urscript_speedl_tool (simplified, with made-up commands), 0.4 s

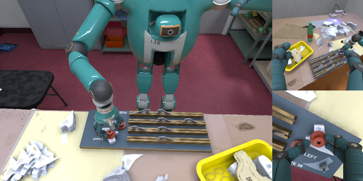R -118 649 358, 0 100 -7, -89 -3 -46, 33, tips 0 -26 145, 12 25 146, -12 25 147. L 340 220 461, -45 50 -74, -87 -7 48, 123, tips 0 71 146, 12 -69 147, -12 -69 147. Base. Camera 716, -1 74 67, 100 1 0

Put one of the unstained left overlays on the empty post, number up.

right: speedl(in_tool([-0.030, 0.013, -0.130, -0.12, 0.29, 0.16]), a=5)
right: rq_move(187)
right: set_thumb([0.000, 0.000, 0.000])
right: set_index([0.000, 0.000, 0.000])
right: set_middle([0.000, 0.000, 0.000])
left: speedl(in_tool([0.000, 0.000, 0.000, 0.00, 0.00, 0.00]), a=5)
left: rq_move(69)
left: set_thumb([0.000, -0.021, 0.001])
left: set_index([0.000, 0.032, 0.001])
left: set_middle([0.000, 0.032, 0.001])
set_base([0.000, 0.000, 0.000])
